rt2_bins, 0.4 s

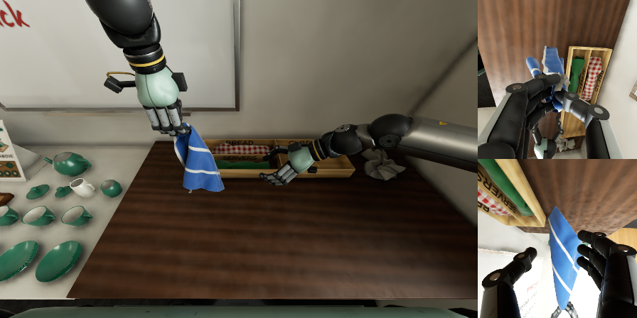R 484 -96 214, 15 76 -63, -99 7 -15, 60, tips 0 -40 145, 23 38 146, 0 38 147, -23 37 147. L 476 156 383, 17 -1 -99, 99 -1 17, 1, tips 0 5 142, 23 -4 144, 0 -13 147, -23 -5 144. Base. Head 0 46. Camera 135 -1 616, 70 0 -72, 0 -100 0

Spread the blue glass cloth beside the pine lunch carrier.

0 129 130 128 127 128 128 134 128 128 128 128 128 128 128 128 128 128 128 128 129 131 127 127 128 128 255 128 128 128 128 128 128 128 128 128 128 128 128 122 120 128 128 128
